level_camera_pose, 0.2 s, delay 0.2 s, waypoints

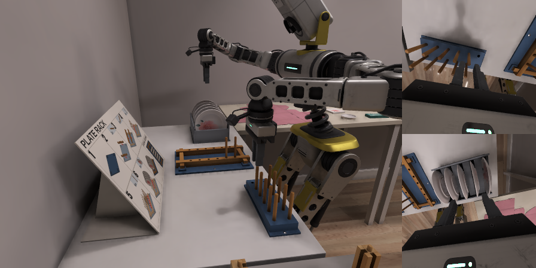R 22 164 1210, 0 100 0, -10 0 100, 58. L 156 318 620, 0 100 0, -11 0 99, 21. Base. Camera 447, -1 35 94, 100 3 0
R506541552500600500490500600058 L539579405500600500489500599021 B500500500

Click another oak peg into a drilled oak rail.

R506541552500600499489501599058 L539589405499600500490500599021
